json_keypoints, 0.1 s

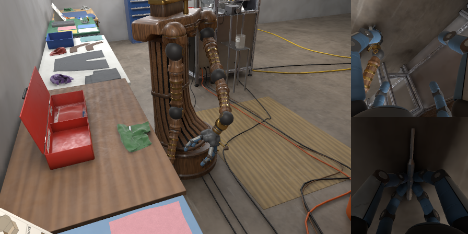R 125 -463 19, 0 0 -100, 100 0 0, 17, tips 0 -17 178, 21 2 178, 2 19 178, -18 -1 178. L 406 -545 594, -44 -39 -81, 70 -72 -2, 160, tips 0 89 179, 90 0 179, 0 -90 179, -90 0 179. Base. Camera 958 -1677 1599, -46 73 -51, 86 51 -3
{"right": {"points": [125.5, -463.6, 138.5, 107.0, -463.4, 18.5, 144.0, -463.3, 18.5], "thumb": [0.0, -17.2, 177.9], "index": [21.0, 2.1, 178.2], "middle": [1.8, 19.4, 178.1], "ring": [-17.5, -1.3, 177.7]}, "left": {"points": [458.1, -497.9, 691.1, 468.2, -609.8, 591.9, 343.3, -480.7, 596.2], "thumb": [0.0, 89.4, 178.5], "index": [89.6, 0.1, 178.9], "middle": [0.0, -89.9, 178.7], "ring": [-90.1, 0.0, 179.1]}, "base": [0.0, 0.0, 0.000]}

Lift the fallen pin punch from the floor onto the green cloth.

{"right": {"points": [125.1, -464.6, 142.2, 114.8, -464.3, 22.2, 135.1, -464.3, 22.2], "thumb": [0.0, -13.3, 175.9], "index": [16.2, -1.9, 175.2], "middle": [-0.5, 12.4, 174.7], "ring": [-14.2, 1.6, 176.1]}, "left": {"points": [458.1, -497.8, 691.3, 468.1, -609.6, 592.0, 343.3, -480.7, 596.5], "thumb": [0.0, 89.6, 178.5], "index": [90.2, 0.1, 178.4], "middle": [0.0, -89.4, 178.5], "ring": [-90.2, 0.0, 178.5]}, "base": [-0.1, 0.1, 0.000]}
